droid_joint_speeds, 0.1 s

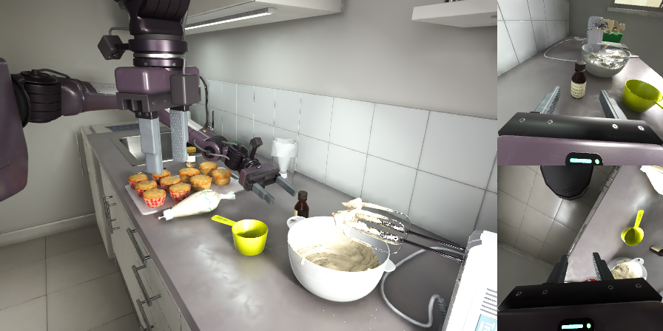R joints 139 -2 -126 68 -79 59 -19, 524 -11 279, 0 0 -100, 19 98 0, 46. L joints 79 73 -110 80 15 30 -97, 650 363 67, 75 -61 -26, -63 -78 0, 73. Torso joints 729. Camera 716 -378 410, -20 92 -33, 98 21 1

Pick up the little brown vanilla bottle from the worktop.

[0.00, 0.00, 0.00, 0.00, 0.00, 0.00, 0.00, 0.58, -0.14, -0.36, 0.07, -0.29, 0.08, -0.08, 0.08, 0.41, 0.000]
